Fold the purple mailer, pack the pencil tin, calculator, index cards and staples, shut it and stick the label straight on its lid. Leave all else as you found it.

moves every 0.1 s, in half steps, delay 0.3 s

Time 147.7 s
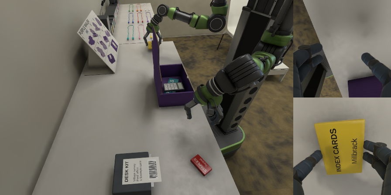C543 R506632537499600500600501506069t500457645i512543646m488543647e604587507 L549622348500600500403500526069t500544645i512458646m488458646e624587404

R525466406501448504500
R532466401501448504500
R535464398499448503500
R539464392499448503500
R542464387499450503500
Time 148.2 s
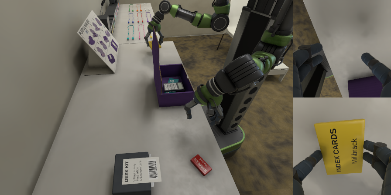C543 R508625522498600500593502537069t500457645i512543646m488543647e608586508 L549622348500600500403500526069t500544645i512458646m488458646e624587404

R544464382501450502500
R547464378501450502500
R548464374501450502500
R551466371501450502500
R549468367500450500500
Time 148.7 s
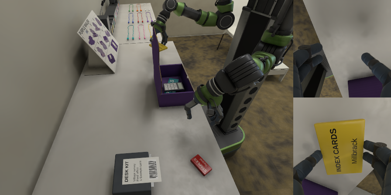C543 R515618500495600500574503567069t500457645i512543646m488543647e615584513 L550623348500600500403500526069t500544645i512458646m488458646e624587404

R548472363500450500500
R547474361500452500500
R544480358500454500500
R541484357500456500500
R536490355500456500500
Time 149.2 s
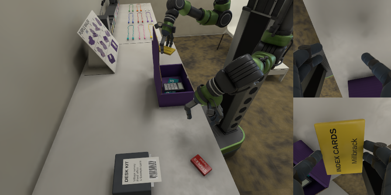C543 R525612474494600500546502589069t500457645i512543646m488543647e611585521 L549622348500600500403500526069t500544645i512458646m488458646e624587404

R529498353500458500500
R519506355501460497500
R507518357501464497500
R497530363501466497500
R491544382499472498500
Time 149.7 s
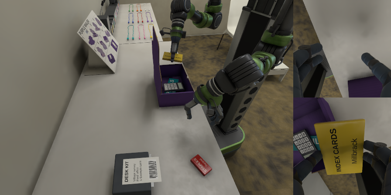C543 R533609445494600500516501599069t500457645i512543646m488543647e597587518 L549622348500600500403500526069t500544645i512458646m488458646e624587404

R488554409499480498500
R488564443498488501500
R491568469498494501500
R496570489
R499564498
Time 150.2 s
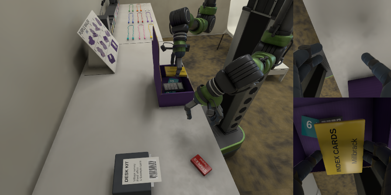C543 R533616419495600500494499600069t500457645i512543646m488543647e584587503 L549623348500600500403500526069t500544645i512458646m488458646e624587404

R501552502
R501538502
R501522502
hold
hold
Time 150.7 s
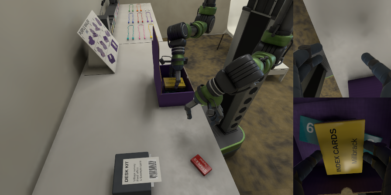C543 R532629415495600500491500600069t500457645i512543646m488543647e583587502 L550623348500600500403500526069t500544645i512458646m488458646e625587404

hold
hold
Rt500505500i500496500m500496500 L500498494500496500500
Rt500501500i500500501m500500501 L499498485500492500500
Rt500499500i500502500m500502500 L498498471500486500500
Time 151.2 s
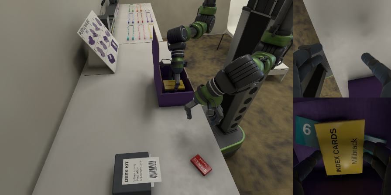C543 R532632415495600500491500600069t500457645i512543646m488543647e583587502 L550623348500600500403500526069t500544645i512458646m488458646e624587404

Rt500497500i500502500m500503500 L496498461500480500500
Rt500496500i500503500m500503500 L495496451500474500500
Rt500491500i500507500m500507500 L493496447500472500500
R501488502t500493500i500506500m500506500 L493494447498470501500
R501474502 L493492447498470501500
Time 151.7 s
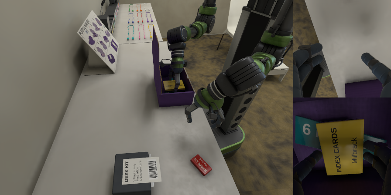C543 R532632415495600500491500600074t500455645i512546647m488546647e583587502 L549623343500600500402500518069t500544645i512458646m488458646e623587402

R501448504 L494492449498468501500
R505428509 L495492451500470500500
R510416526 L495494451500470500500
R515414548 L495494453500470500500
R521426580 L495494453498468501500
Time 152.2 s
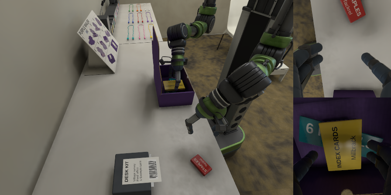C543 R532627415495600499491500600087t500447645i512552647m488552647e583587502 L547622332500600500400500497069t500544645i512458646m488458646e619586397

R520442608 L495496457498468501500
R516460631 L495498457498470501500
R510474643 L496502459498470501500
R505484647 L496506459498470501500
R503490648 L496510459500470500500
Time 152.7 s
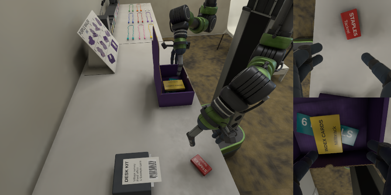C543 R534614425495600499492500600088t500447645i512552647m488552647e587587507 L546621323500600501402500478069t500544645i512458646m488458646e616585393

R503492648 L494516462500470500500
R508492648 L496526465500472500500
R512492645 L497538474498476501500
R515490635 L499546481498482501500
R516490607 L500544489
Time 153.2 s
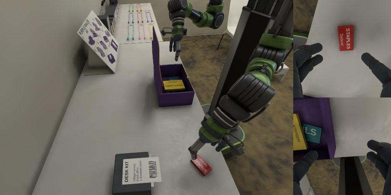C543 R535610457495600499492501600088t500447645i512552647m488552647e601587520 L545623314500600501410500456069t500544645i512458646m488458646e613584389

R514492578 L501536496
R508496546 L502522499
hold
hold
hold
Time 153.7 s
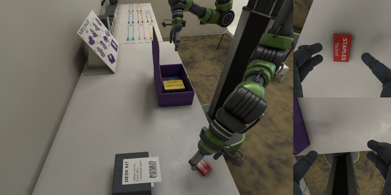C543 R537608480495600499491501600088t500447645i512552647m488552647e616584520 L545631310500600500415500448069t500544645i512458646m488458646e613584387

hold
hold
L501498502
hold
L499498503
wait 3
L501502504500498500500t500495500i500504500m500504500
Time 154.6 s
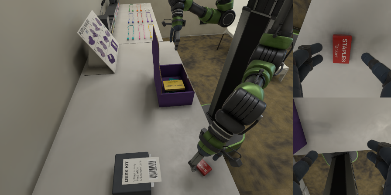C543 R538608481495600500491500600088t500447645i512552647m488552647e617584519 L545632310500600500415500448069t500544645i512458646m488458646e613584388

L502510506500496500500i500505500m500505500
L503520508500494500500t500495500i500505500m500505500
L503528508500494500500t500495500i500505500m500505500
L503530508t500495500i500505500m500505500
L502528506499496498500t500495500i500505500m500505500
L501518504t500495500i500505500m500505500
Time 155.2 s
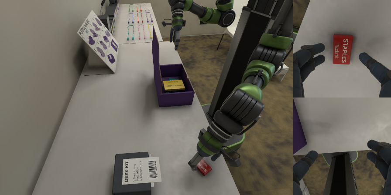C543 R538608481495600500492500600088t500447645i512552647m488552647e617584519 L545634311500600500416500446059t500539645i512462646m488462646e613584388

L501510502t500495500i500505500m500505500
Lt500495500i500505500m500505500
Lt500495500i500505500m500505500
Lt500495500i500505500m500505500
Lt500495500i500505500m500505500
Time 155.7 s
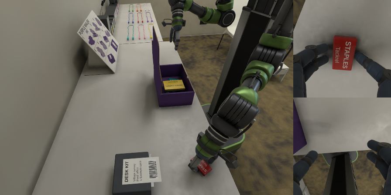C543 R538608481495600500492500600088t500447645i512552647m488552647e617584519 L545639312501600500417501444045t500531645i512469646m488469647e613584389

Lt500495500i500505500m500505500
Lt500499500i500501500m500501500
Lt500496499i500502499m500503499
Lt500493498i500505499m500505499
Lt500491497i500506498m500507498
L501494502
L501486502t500491498i500507498m500508498
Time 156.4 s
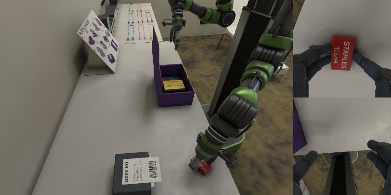C543 R538608481495600500492500600088t500447645i512552647m488552647e617584519 L545639312501600500417500444035t500526646i512474647m488474647e613584389

L501474504t500492498
L501462508500504500500
L499452520500510500500
L495450538499522503500
L494450560499532503500
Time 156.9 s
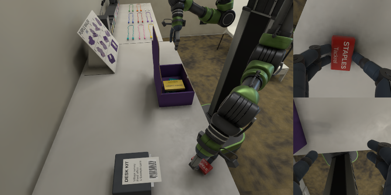C543 R538608481495600500492500600088t500447645i512552647m488552647e617584519 L545637312500600500417500444033t500525645i512475646m488475647e613584389

L495456579498540501500
L493456592498546501500
L494460600498550501500
L495460602498552501500
L496462606498552501500
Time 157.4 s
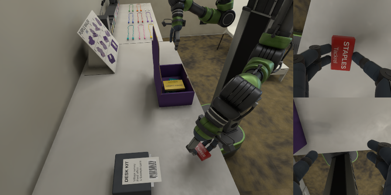C543 R538608481495600500492500600088t500447645i512552647m488552647e617584519 L543628321500600499408499460033t500525645i512475646m488475647e615585393

L497464608500550500500
L498464610500550500500
L498466610500552500500
L498468611499552498500
L498470611499552498500
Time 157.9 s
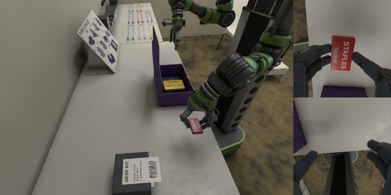C543 R538608481495600500492500600088t500447645i512552647m488552647e617584519 L542620342499600497400499494033t500525645i512475646m488475647e621587401

L496472612501550497500
L496474612502550499500
L494476613502550499500
L494478613502552499500
L494482613501552497500
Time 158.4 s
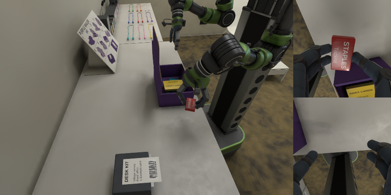C543 R538608481495600500492500600088t500447645i512552647m488552647e617584519 L541614364499600497404500529033t500525645i512475646m488475647e625587406

L493486613501552497500
L488492613501550497500
L484498612504550499500
L481504611504550499500
L478512608504550499500
